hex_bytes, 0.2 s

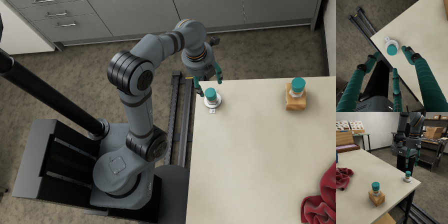R -128 955 535, 0 100 0, 100 0 4, 77. Base. Camera 1116, -26 88 40, 96 28 0

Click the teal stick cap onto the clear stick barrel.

8067F978C800800800652800800800
